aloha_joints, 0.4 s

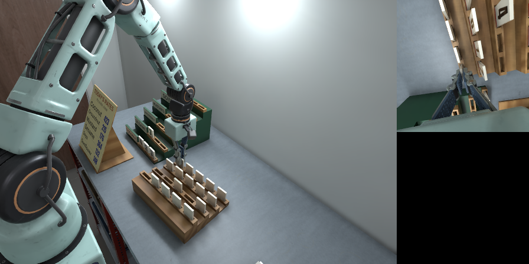R joints -29 43 -9 108 12 31 96, 467 178 903, -1 0 -100, -99 -11 1, 5. Torso joints 449. Base. Camera 84 -370 1511, 52 62 -58, 78 -62 5
[-0.507, 0.743, -0.153, 1.876, 0.211, 0.543, 1.674, 0.03, 0.449, 0.000, 0.000, 0.000]

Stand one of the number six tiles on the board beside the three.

[-0.511, 0.710, -0.156, 1.880, 0.197, 0.571, 1.661, 0.00, 0.449, 0.000, 0.000, 0.000]
